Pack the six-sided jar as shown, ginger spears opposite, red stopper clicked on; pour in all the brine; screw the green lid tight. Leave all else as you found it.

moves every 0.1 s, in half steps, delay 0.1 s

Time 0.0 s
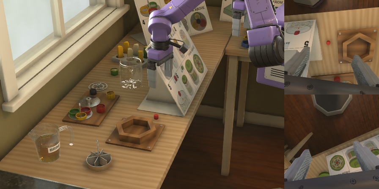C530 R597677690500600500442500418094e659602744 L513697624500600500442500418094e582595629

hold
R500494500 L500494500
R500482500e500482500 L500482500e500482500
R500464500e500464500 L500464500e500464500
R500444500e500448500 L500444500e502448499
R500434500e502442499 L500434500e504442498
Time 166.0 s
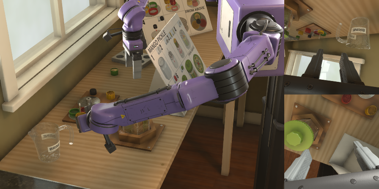C530 R489690631499600500473500596094e513630712 L452697559465553577409501458038e549637508

hold
hold
hold
hold
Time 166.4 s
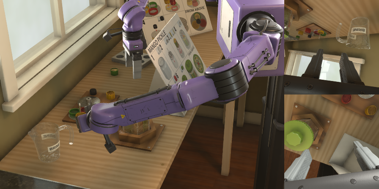C530 R489690631499600500473500596094e513630712 L452697559465553577409501458038e549637508

hold
hold
hold
hold
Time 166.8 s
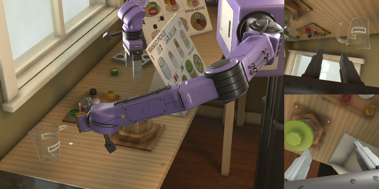C530 R489690631499600500473500596094e513630712 L452697559465553577409501458038e549637508

hold
hold
hold
hold
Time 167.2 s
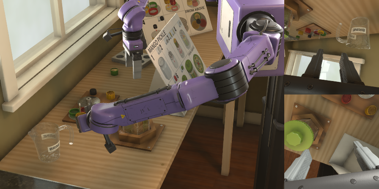C530 R489690631499600500473500596094e513630712 L452697559465553577409501458038e549637508

hold
hold
hold
hold
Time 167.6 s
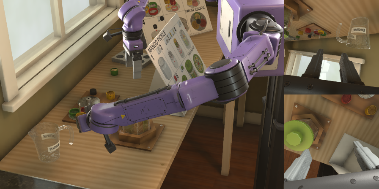C530 R489690631499600500473500596094e513630712 L452697559465553577409501458038e549637508

hold
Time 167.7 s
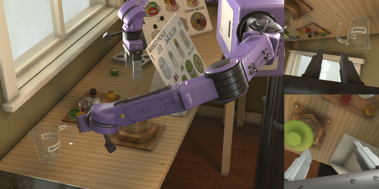C530 R489690631499600500473500596094e513630712 L452697559465553577409501458038e549637508

hold
hold
hold
hold
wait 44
done
